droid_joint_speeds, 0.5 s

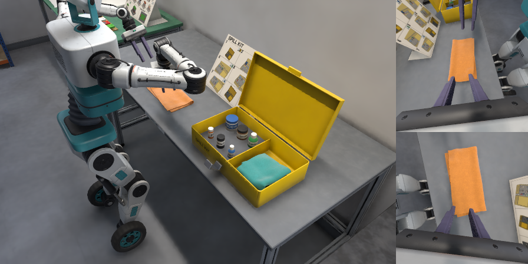R joints 83 39 -87 127 78 -83 17, 371 -79 116, 14 16 -98, 94 -34 8, 42. L joints 101 79 -110 119 117 -53 -59, 403 210 147, 14 -61 -78, -99 -9 -10, 42. Torso joints 361. Base. Camera -256 -1285 994, 42 63 -65, 83 -56 -1

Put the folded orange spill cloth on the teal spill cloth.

[0.10, -0.24, 0.12, -0.26, 0.21, -0.15, 0.45, 0.63, 0.23, -0.03, 0.00, -0.11, -0.02, -0.37, 0.31, 0.62, 0.003, 0.000, 0.000, 0.000]
